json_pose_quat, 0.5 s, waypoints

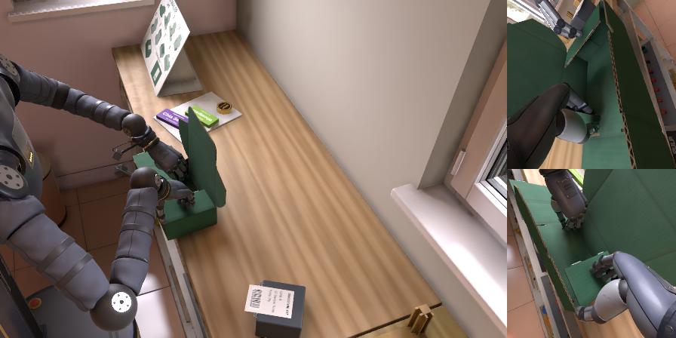R 436 -99 915, -4 -4 -100, 79 61 -5, 67, tips 15 7 125, 21 89 126, 4 89 125, -13 88 121, -28 88 109. L 495 93 838, 33 0 -94, -40 91 -14, 0, tips 13 -38 123, 19 -50 125, 4 -51 124, -13 -51 122, -27 -51 110. Base. Camera 281 -1020 1945, 29 67 -69, 93 -37 4
{"right": {"position": [0.436, -0.099, 0.915], "rotation": [0.008, -0.441, -0.897, 0.025], "gripper": 0.067, "thumb": [0.015, 0.007, 0.125], "index": [0.021, 0.089, 0.126], "middle": [0.004, 0.089, 0.125], "ring": [-0.013, 0.088, 0.121], "little": [-0.028, 0.088, 0.109]}, "left": {"position": [0.495, 0.093, 0.838], "rotation": [0.164, -0.213, 0.962, -0.038], "gripper": 0.000, "thumb": [0.013, -0.038, 0.123], "index": [0.019, -0.050, 0.125], "middle": [0.004, -0.051, 0.124], "ring": [-0.013, -0.051, 0.122], "little": [-0.027, -0.051, 0.110]}, "base": [0.000, 0.000, 0.000]}

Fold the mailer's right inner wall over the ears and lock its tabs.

{"right": {"position": [0.455, -0.116, 0.913], "rotation": [0.004, -0.172, -0.985, 0.007], "gripper": 0.074, "thumb": [0.015, 0.002, 0.124], "index": [0.022, 0.092, 0.126], "middle": [0.004, 0.092, 0.125], "ring": [-0.013, 0.092, 0.121], "little": [-0.028, 0.093, 0.107]}, "left": {"position": [0.494, 0.097, 0.821], "rotation": [0.153, -0.216, 0.964, -0.034], "thumb": [0.017, -0.056, 0.116], "index": [0.020, -0.040, 0.121], "middle": [0.004, -0.047, 0.122], "ring": [-0.012, -0.048, 0.121], "little": [-0.028, -0.047, 0.108]}}
